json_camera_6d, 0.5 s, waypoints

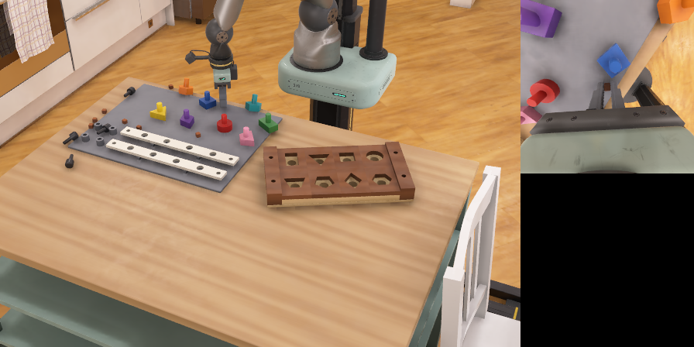R -110 -214 2065, 1 80 60, -8 -60 80, 12. Camera 1098, -1 -80 -60
{"arm": {"position": [-0.110, -0.214, 2.065], "rotation": [-0.996, 0.061, -0.057, -0.082, -0.600, 0.796], "gripper": 0.012}}

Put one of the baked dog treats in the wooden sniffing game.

{"arm": {"position": [-0.071, -0.236, 2.012], "rotation": [-0.973, 0.148, -0.176, -0.229, -0.583, 0.780], "gripper": 0.009}}
